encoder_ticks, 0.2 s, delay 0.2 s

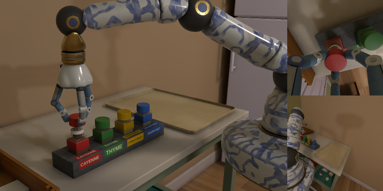R joints -41 54 26 48 -22 81 -162, 450 478 145, 2 0 -100, -74 -67 -1, 38, tips 0 -26 146, 24 14 146, -24 14 146. Torso joints 522. Base. Camera -204 930 444, 64 -71 -29, -74 -67 0
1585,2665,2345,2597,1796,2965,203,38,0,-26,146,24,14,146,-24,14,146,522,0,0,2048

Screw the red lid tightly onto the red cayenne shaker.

1586,2672,2344,2597,1794,2956,202,23,0,-19,144,13,9,142,-14,7,141,522,0,0,2048
